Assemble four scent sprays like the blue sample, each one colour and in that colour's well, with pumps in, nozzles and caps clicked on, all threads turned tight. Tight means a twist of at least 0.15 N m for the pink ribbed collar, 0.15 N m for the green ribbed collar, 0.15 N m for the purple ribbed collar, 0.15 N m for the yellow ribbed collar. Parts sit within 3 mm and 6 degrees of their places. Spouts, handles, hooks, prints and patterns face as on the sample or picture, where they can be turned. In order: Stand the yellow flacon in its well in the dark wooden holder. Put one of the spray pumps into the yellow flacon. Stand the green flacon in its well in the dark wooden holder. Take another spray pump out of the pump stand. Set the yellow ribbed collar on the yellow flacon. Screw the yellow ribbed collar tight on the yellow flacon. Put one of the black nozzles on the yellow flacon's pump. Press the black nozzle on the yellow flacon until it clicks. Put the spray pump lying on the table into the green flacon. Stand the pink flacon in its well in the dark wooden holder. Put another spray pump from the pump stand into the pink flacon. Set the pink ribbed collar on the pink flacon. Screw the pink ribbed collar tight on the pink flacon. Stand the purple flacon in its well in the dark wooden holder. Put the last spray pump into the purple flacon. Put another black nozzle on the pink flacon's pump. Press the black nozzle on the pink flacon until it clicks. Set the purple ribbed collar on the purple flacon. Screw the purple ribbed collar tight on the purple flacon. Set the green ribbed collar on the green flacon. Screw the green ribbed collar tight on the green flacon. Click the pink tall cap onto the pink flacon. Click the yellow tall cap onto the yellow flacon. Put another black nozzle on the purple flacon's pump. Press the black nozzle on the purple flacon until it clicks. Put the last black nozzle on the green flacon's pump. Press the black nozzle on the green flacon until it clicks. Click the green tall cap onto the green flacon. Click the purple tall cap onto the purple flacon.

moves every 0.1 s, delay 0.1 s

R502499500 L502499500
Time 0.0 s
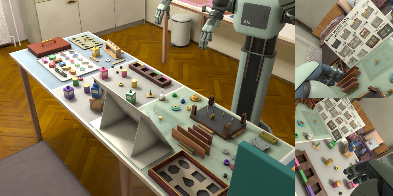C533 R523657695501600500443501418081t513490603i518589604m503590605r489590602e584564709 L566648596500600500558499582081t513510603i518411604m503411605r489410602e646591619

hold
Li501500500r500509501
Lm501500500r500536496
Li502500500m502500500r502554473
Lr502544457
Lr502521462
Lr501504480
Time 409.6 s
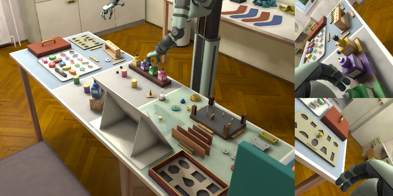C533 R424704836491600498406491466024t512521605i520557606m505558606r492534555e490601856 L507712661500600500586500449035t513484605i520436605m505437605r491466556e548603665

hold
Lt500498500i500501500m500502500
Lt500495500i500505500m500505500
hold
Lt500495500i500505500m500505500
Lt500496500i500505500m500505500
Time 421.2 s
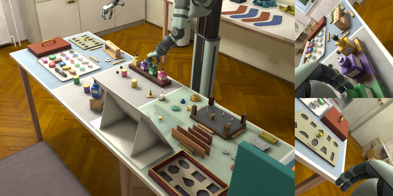C533 R424704837491600498406491466024t512521605i520557606m505558606r492534555e490601856 L508712661500600500586500449015t513476604i519449605m504446605r491465549e548604665

hold
L501499500500512500500t501478492r500499499
L501499500500521500500
L501500500500515500500
L501500500500506500500
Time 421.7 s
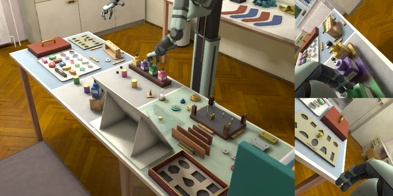C533 R424704837491600498406491466024t512521605i520557606m505558606r492534555e490601856 L508712661500600500575500434015t515476604i519449605m504447605r491464547e546605665

Lt499476490i499511496m501512494
Lt498474489i499512496m501513494
L501499500500502500500
L501499500500511500500
L501500501500520500500t497474489
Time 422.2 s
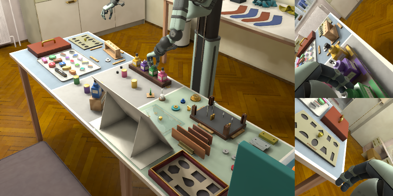C533 R424704836491600498406491466024t512521605i520557606m505558606r492534555e490601856 L508712660500600500571500430015t516475604i520449605m505447605r491464547e546606665

L501500501500515500500
L501499501500506500500
L501499501t492474489m500512494
hold
L501499500500502500500
L501499500500512500500
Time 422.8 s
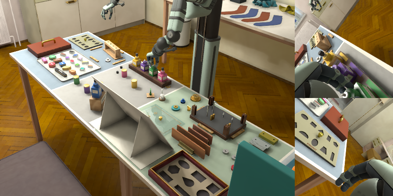C533 R424704836491600498406491466024t512521605i520557606m505558606r492534555e490601856 L508712660500600500558500419014t519475604i520449605m505448605r491464547e544609665

L501500501500521500500t490474488
L501500500500515500500t493477489i499506497m499514493
Lt495481492i499504498m498517493
hold
Lm499518492
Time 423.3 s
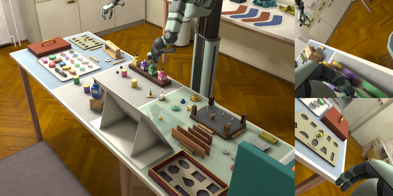C533 R424704836491600498406491466024t512521605i520557606m505558606r492534555e490601856 L509712661501600500540500409003t514469602i518459601m506446605r491464547e543612665

Lt495484494i500502500m500515494
Lt494487495i500500501m500512495
Lt494490496i500499501m498510496
Lt494492497i500498501m498509496
L497500499t495493497
L497498499t495494498i500498501m499508497
